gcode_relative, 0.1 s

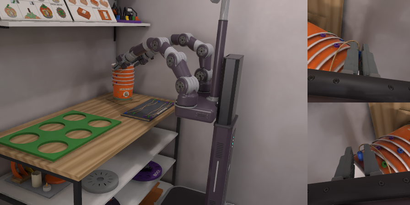R 649 -291 269, 79 -3 -61, -60 15 -79, 22. L 688 -83 263, 78 -16 -60, 61 2 79, 10. Base. Camera -362 1661 628, 37 -88 -29, -91 -40 6

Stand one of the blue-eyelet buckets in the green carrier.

T1 G91 G1 X-12.5 Y-3.8 Z9.4
T2 G91 G1 X-0.3 Y0.0 Z9.9 A0.0 B0.0 C0.0 S0.0
